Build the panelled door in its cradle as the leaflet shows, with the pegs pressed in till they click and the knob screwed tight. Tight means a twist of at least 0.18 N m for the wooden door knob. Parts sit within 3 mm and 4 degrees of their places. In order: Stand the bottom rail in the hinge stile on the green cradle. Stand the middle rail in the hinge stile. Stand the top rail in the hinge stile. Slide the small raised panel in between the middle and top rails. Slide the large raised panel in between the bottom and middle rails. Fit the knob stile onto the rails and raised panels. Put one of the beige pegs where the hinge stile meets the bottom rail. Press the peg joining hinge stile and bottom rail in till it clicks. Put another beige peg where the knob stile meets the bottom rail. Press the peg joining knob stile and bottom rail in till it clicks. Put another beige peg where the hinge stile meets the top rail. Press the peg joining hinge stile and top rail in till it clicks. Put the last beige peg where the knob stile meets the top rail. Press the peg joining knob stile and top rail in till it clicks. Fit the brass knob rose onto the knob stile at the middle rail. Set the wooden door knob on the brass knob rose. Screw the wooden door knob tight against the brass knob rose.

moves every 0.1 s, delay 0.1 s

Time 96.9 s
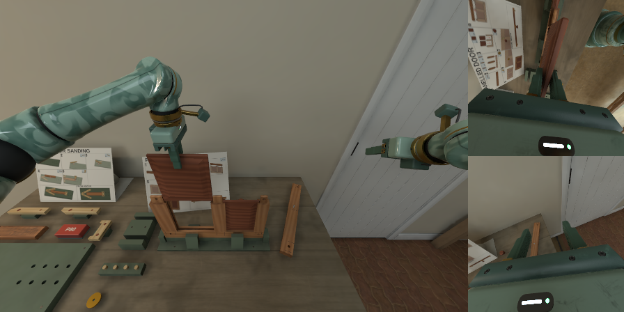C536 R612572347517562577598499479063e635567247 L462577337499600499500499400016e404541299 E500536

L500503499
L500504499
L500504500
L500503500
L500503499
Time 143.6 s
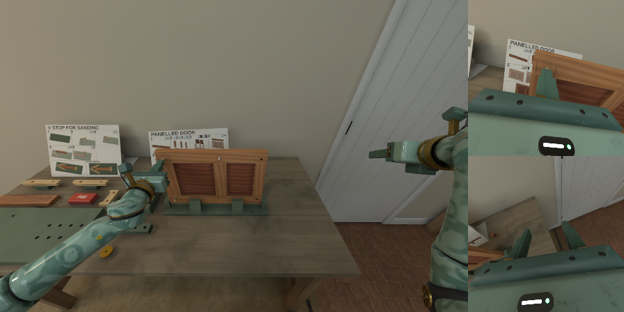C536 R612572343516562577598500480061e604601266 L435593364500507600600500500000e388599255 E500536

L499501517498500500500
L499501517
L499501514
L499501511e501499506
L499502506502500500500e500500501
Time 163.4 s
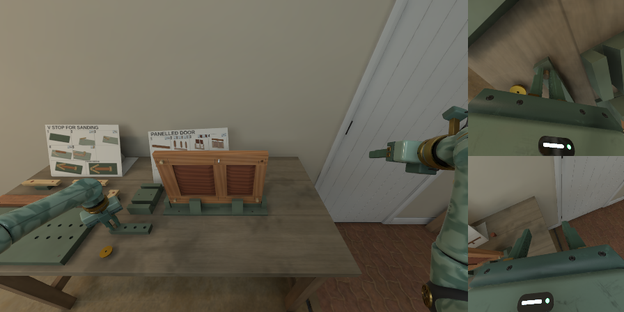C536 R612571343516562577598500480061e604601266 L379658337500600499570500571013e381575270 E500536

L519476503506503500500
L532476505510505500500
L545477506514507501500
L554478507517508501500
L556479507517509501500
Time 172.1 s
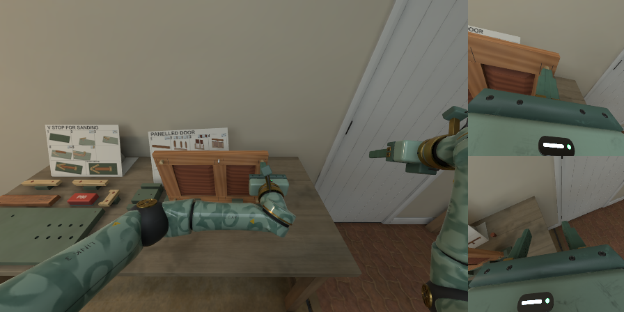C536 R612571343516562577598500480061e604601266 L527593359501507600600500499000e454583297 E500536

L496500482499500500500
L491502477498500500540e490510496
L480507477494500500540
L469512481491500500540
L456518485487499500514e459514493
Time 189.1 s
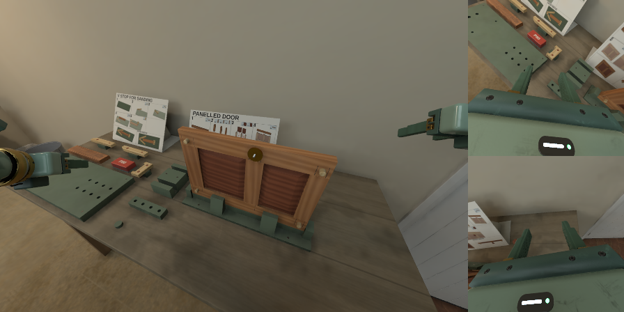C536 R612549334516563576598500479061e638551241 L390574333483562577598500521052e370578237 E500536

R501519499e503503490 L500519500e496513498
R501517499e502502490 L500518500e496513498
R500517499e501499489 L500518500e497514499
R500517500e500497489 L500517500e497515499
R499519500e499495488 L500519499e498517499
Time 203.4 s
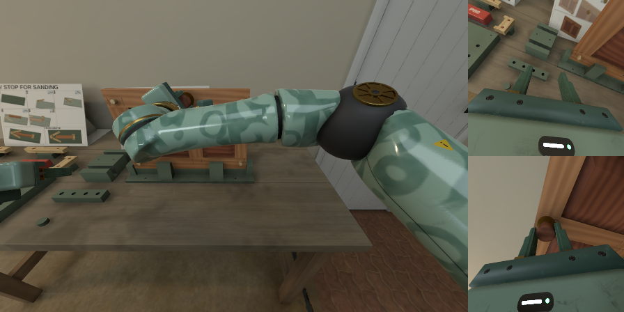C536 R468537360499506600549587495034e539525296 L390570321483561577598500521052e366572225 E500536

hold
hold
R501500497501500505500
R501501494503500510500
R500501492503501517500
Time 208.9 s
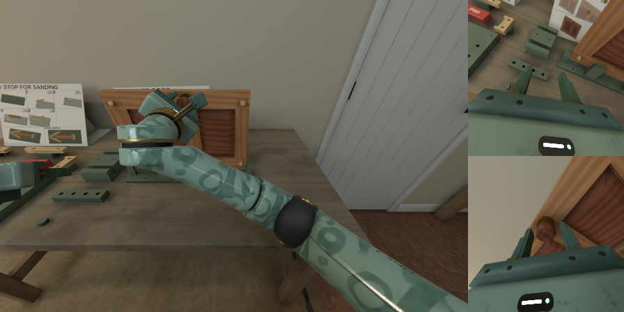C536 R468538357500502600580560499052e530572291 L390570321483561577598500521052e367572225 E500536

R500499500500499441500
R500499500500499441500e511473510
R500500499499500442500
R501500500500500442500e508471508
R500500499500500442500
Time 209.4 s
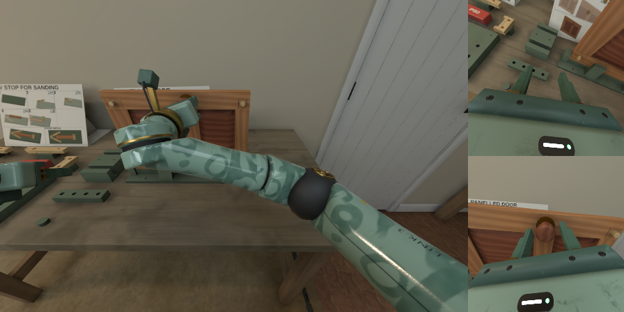C536 R468538358501501600591458500052e536559297 L390571322483561577598500521052e367572225 E500536

R500499500500500442500e506468504
R499499499499500442500
R501499499499500442500e504467500
R501500500499499442500
R500499500500499441500
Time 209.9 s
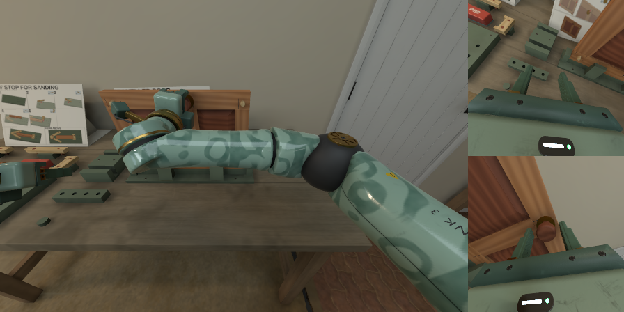C536 R468538358501500600505400500052e539543299 L390571322483561577598500521052e367572225 E500536

R499499499500500442500e498469495
R499499499500500442500
R500499499500500441500
R500499499499500441500e495472490
R500500499499500442500
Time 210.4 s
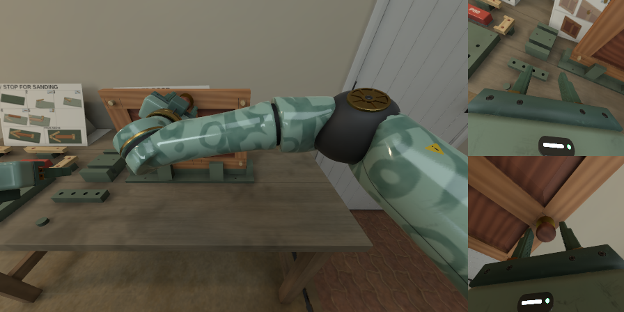C536 R468538358500500600409459500052e538523295 L390570321483561577598500521052e366572225 E500536

R500499500500500442500
R500500500500500441500e493478488
R501500500499500442500
R501499499499500441500
R500499499500500442500e496493495
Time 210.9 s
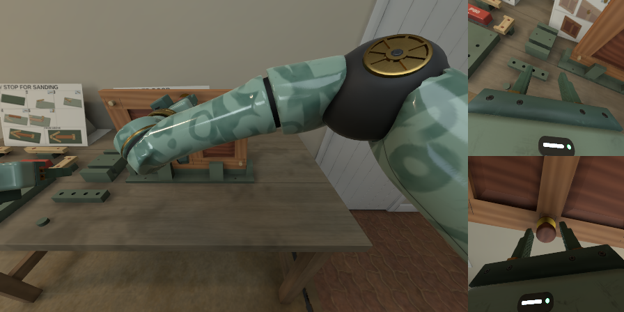C536 R468538358500501600421561499052e534513289 L390570321483561577598500521052e367572225 E500536

R500500499500500442500e501500500
R500500500499500441500e501503502
R500499500499500441500e501500500
R500499499500500443500
R500499499501500453500
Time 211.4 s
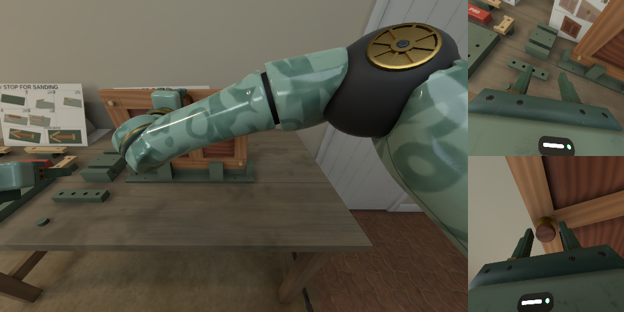C536 R468538358500502600505600498052e534513289 L390570321483561577598500521052e366572225 E500536

R500499499500500465475
R501500500500500478500
R501500500500500490500
R501500499500500499500
R501500500499500506500
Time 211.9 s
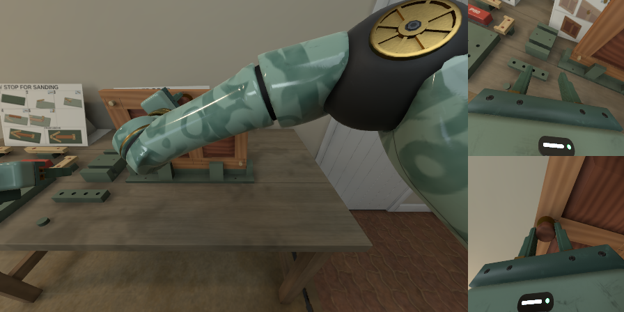C536 R468538358500501600549587499034e532510286 L390570321483561577598500521052e367572225 E500536

R501500500499500516490
R501500500500500526500
R500500499500500541500
R500500500499500552500
R500500500499500558500
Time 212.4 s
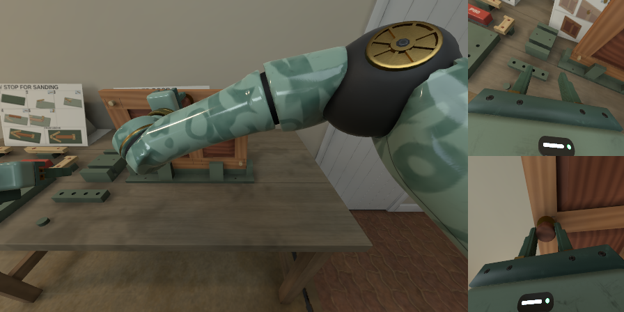C536 R468538358500501600492600499034e535514290 L390570321483561577598500521052e366572225 E500536

R501500500500500559500e508517511
R501500499500500560500
R500500500499500559500
R500500500499500560500
R500500500499500560500
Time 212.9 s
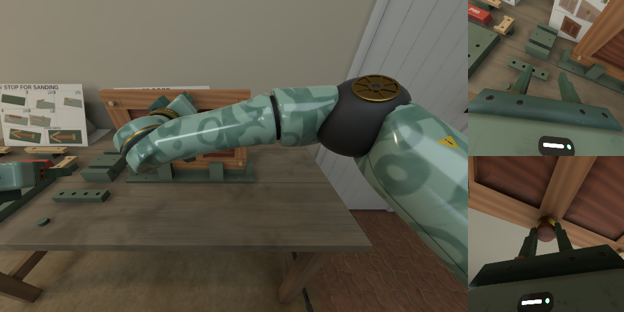C536 R468538358500501600413550499034e538523295 L390571321483561577598500521052e366572225 E500536

R500500500500500560500e504527508
R500500500500500560500
R500500499500500559500
R500500499500500560500e500530503
R500500500500500559500
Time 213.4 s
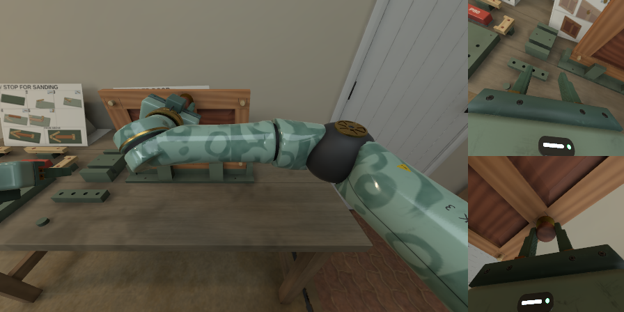C536 R468538358500500600422437500034e540541299 L390570321483561577598500521052e366572225 E500536

R500500500499500559500
R500500500500500558500e495531498
R500500500500500558500
R500499499499500559500
R500499499499500559500e490528493
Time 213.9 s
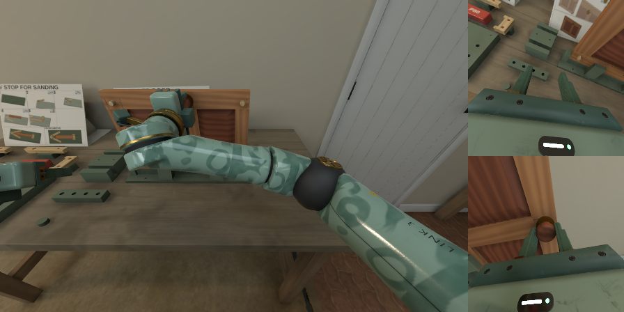C536 R468538358500500600519402500034e537558298 L390571321483561577598500521052e367572225 E500536

R500499499500501559500
R500499499500501559500e488524490
R501499499500500559500
R501499499500500558500e488522487
R501499500500501558500e491513491
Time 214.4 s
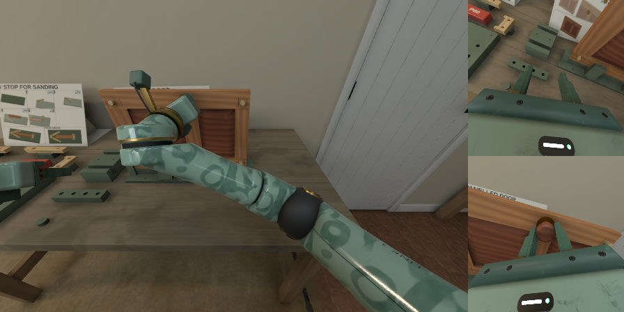C536 R468538358500501600592460500034e532568293 L390570321483561577598500521052e367572225 E500536

R500500499500501559500e495505496
R501500499501501560500e499502499
R501500499500500559500e500501500
R501499500500500558500e498502498
R500499500500501556500e493508493
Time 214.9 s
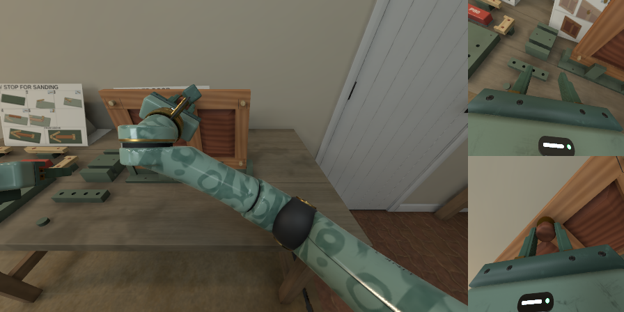C536 R468538358500501600578562499034e529572291 L390570321483561577598500521052e367572225 E500536

R501499499500501547500
R501500499500500534500
R501500499500500519500
hold
hold
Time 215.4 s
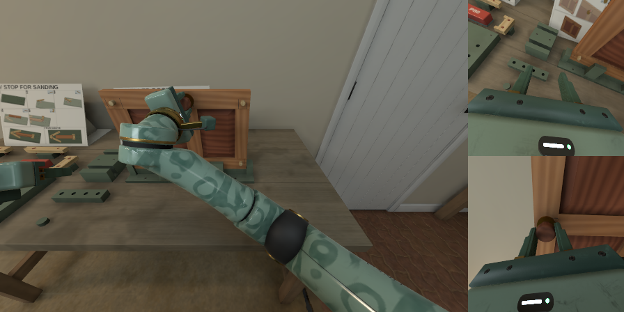C536 R468538358500501600525597499034e526577287 L390570321483561577598500521052e367572225 E500536

hold
R501500500499500502518
R501500500499500504500
R501500500500500501500
R500499499500500495500
R500499499500500485500e505493505
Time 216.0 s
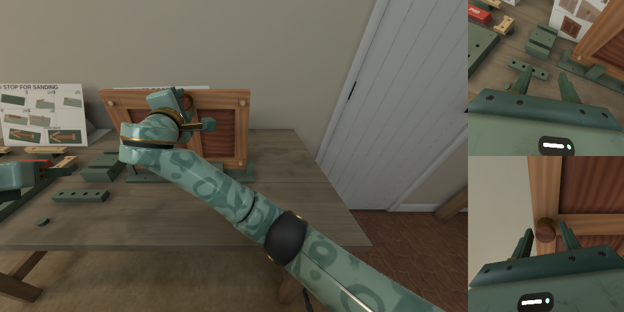C536 R468538358500501600523597499052e525577286 L390570321483561577598500521052e366572225 E500536

R500499499500500474500
R500499499500500459500e511486512
R500500500500500448500
R500499500500500442500e514479514
R500498499499499442500
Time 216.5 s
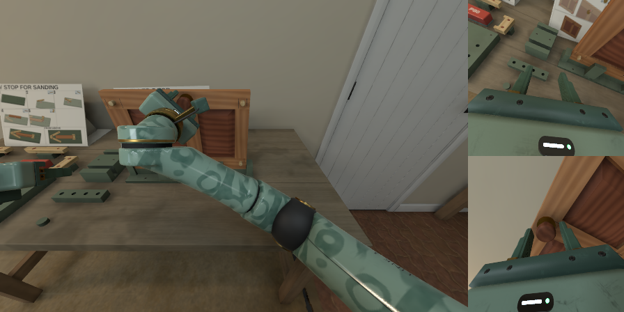C536 R468538358501500600573568499052e530572291 L390571321483561577598500521052e367572225 E500536

R501499499499500442500e513475512
R500500500500500441500
R500499500500500442500e511472509
R500499499499499441500
R500499499499499441500e509470506
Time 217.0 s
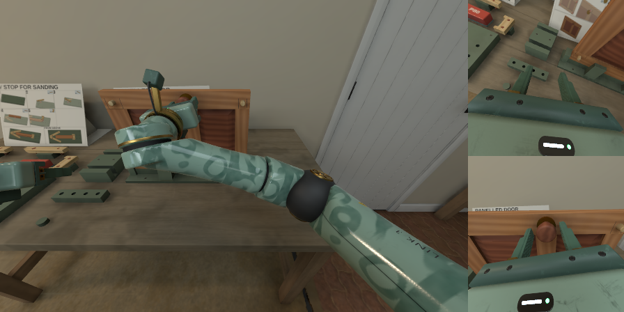C536 R468538358501500600595468499052e536558297 L390570321483561577598500521052e367572225 E500536

R500500500500500442500
R500499500500500441500e505468502
R500499499500500441500
R501499499500500442500e502468499
R500500499499500442500
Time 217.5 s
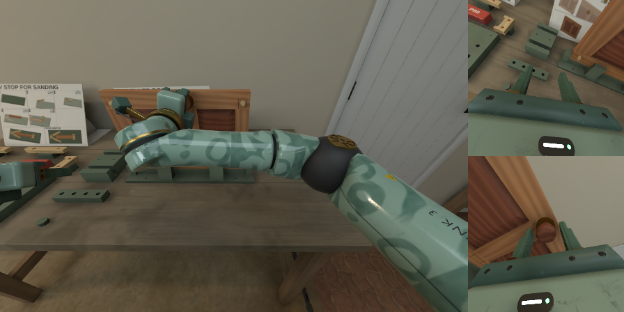C536 R468538358500500600516401500052e539543299 L390571321483561577598500521052e367572225 E500536

R500499500499500441500e499466494
R500499499500500441500
R500499499500500441500
R500500499499500442500e495474491
R500499500499500441500
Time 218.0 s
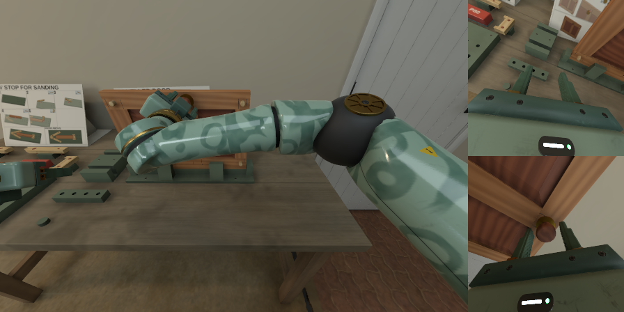C536 R468538358500500600414449500052e538524295 L390571321483561577598500521052e366572225 E500536

R500499499500500441500
R500499499500499442500e491478488
R500500499499500442500
R500499499500500441500e495486491
R500499499500500441500e498494496
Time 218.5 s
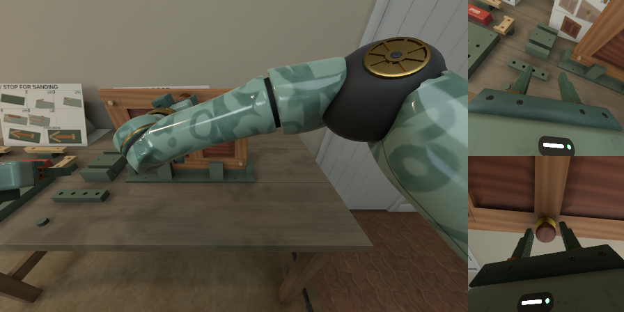C536 R468537358500501600414551500052e534513289 L390570321483561577598500521052e366571225 E500536

R501500499500500441500e500500500
R501501500499500441500e500500500
R500500500499500441500e501500500
R500498499500500443500
R500499499500499453500
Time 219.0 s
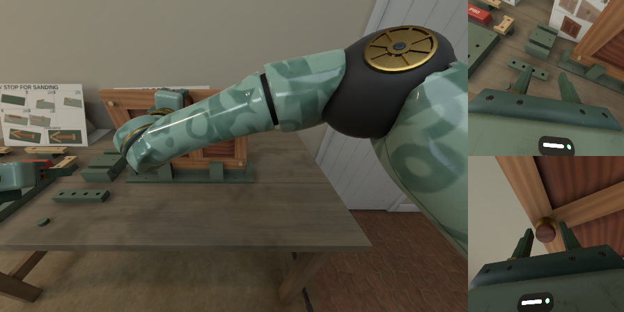C536 R468538358500501600494600499052e534513289 L390571321483561577598500521052e367572225 E500536

R500499499500499465475
R500500499500500479500
R500500499500500489500
R500499500500500499500
R500499500500500506500
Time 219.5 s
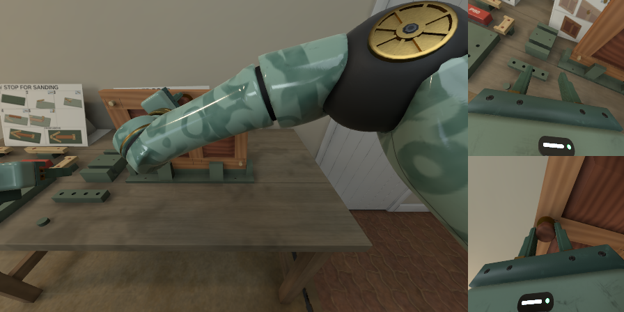C536 R468538358500501600549587499034e532510287 L390571321483561577598500521052e367572225 E500536

R500499499500500516490
R500500499500500527500
R500500500500500541500
R500500500500500552500e508512509
R500500500500500558500
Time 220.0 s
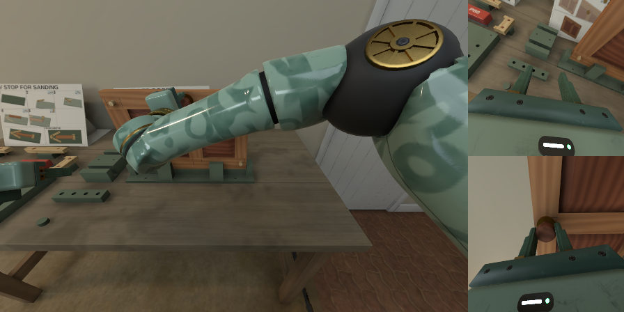C536 R468538358500501600512599499034e534513289 L390570321483561577598500521052e366572225 E500536

R500500499500500558500
R500500500499500560500
R500500500499500559500
R500500500499500559500e504522509
R500500499499500558500
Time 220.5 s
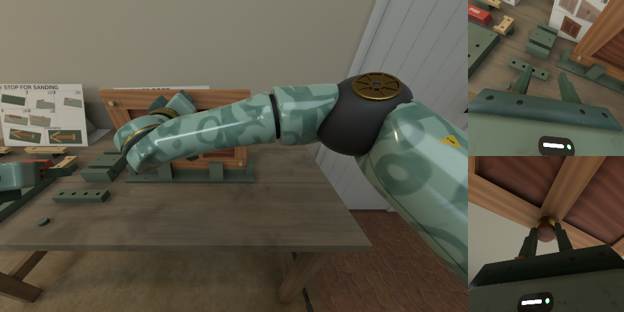C536 R468538358500501600418558499034e538523295 L390571321483561577598500521052e366572225 E500536

R500500499500500559500
R500500500500500559500
R500500500500500559500e501529505
R500500499499500559500
R500500499500500559500
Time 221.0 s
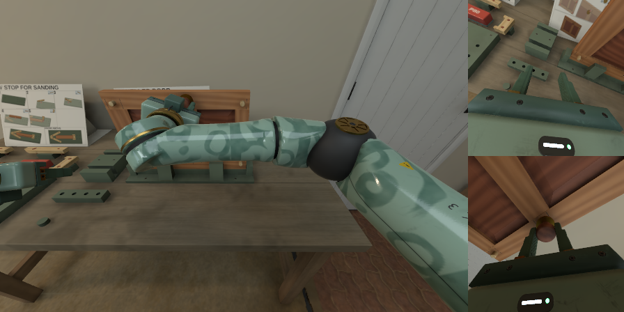C536 R468538358500500600410455500034e540538299 L390571321483561577598500521052e367572225 E500536

R500500500500500559500e496531500
R500500500499500559500
R500500499499500559500
R500500499500501559500e490529494
R500499499499501558500
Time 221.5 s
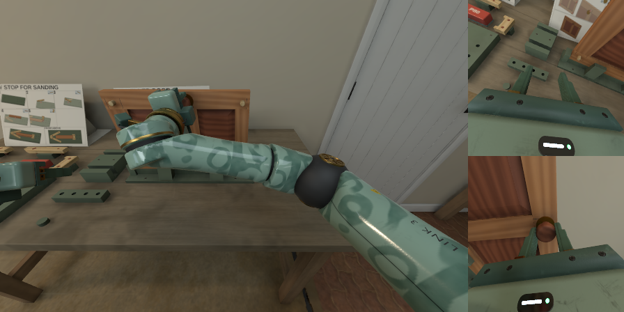C536 R468538358499500600498400500034e538555298 L390571321483561577598500521052e367572225 E500536

R500499499499500560500
R500499499500500559500e488525490
R500499499500501558500
R500499499500501559500e487521487
R500499499500500559500e492513492
